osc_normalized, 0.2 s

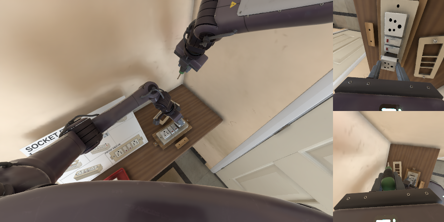R 620 -36 368, 43 14 -89, -47 -80 -36, 29. L 520 -34 82, 6 -41 -91, 73 64 -24, 41. Base. Head 4 57. Camera 128 5 774, 55 4 -84, 7 -100 0

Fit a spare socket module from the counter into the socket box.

[0.000, 0.000, 0.000, 0.000, 0.000, 0.000, 1.00, 0.001, -0.006, -0.004, 0.030, -0.037, 0.001, 0.43, 0.000, 0.000, 0.000, 0.000, 0.000]
